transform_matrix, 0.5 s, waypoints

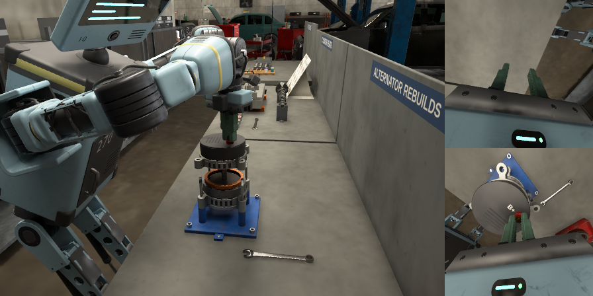R 485 -105 1108, 1 -1 -100, 85 -53 1, 12. L 397 218 1114, 0 0 -100, -100 1 0, 40. Base. Camera 568 -885 1397, -12 92 -38, 99 12 -2
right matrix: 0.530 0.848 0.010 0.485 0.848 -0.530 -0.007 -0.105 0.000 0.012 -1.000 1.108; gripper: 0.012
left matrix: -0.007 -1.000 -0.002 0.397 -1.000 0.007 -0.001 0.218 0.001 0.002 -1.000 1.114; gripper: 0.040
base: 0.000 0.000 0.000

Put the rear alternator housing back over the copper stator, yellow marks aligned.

right matrix: 0.530 0.848 0.007 0.488 0.848 -0.530 -0.001 -0.100 0.003 0.006 -1.000 1.094; gripper: 0.000
left matrix: -0.007 -1.000 -0.002 0.396 -1.000 0.007 -0.002 0.218 0.002 0.002 -1.000 1.114
